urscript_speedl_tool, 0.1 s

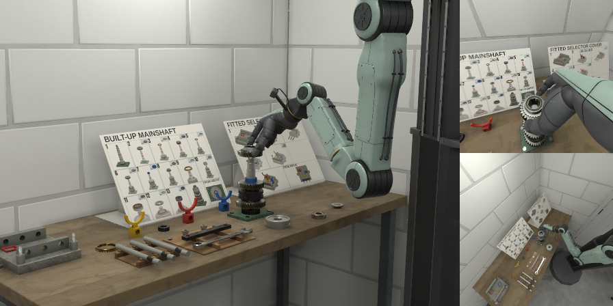R 71 327 1916, -56 82 -12, -21 0 98, 44, tips 19 14 149, 19 100 150, 8 54 75, -13 51 67. Base. Camera 1362, 0 17 98, 100 0 0

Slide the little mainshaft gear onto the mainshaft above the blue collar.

speedl(in_tool([-0.071, 0.002, 0.099, 0.00, 0.00, 0.00]), a=5)
rq_move(191)
set_thumb([0.000, 0.000, 0.000])
set_index([0.000, 0.000, 0.000])
set_middle([0.000, 0.000, 0.000])
set_ring([0.000, 0.000, 0.000])
set_base([0.000, 0.000, 0.00])
